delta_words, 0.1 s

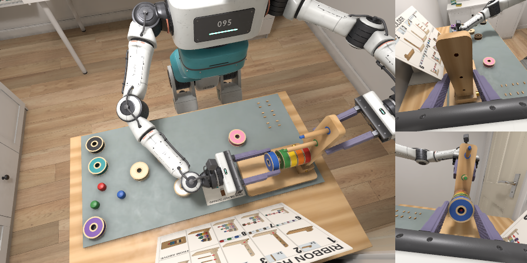R 227 686 268, 97 -2 25, 25 1 -97, 63. L 363 603 303, -79 57 -21, -25 0 97, 60. Base. Camera 799, -1 88 48, 100 1 0

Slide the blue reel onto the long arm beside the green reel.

R right 11 away 3 tipaway 0 close 10 L right 0 tipaway 0 close 10 B500500500
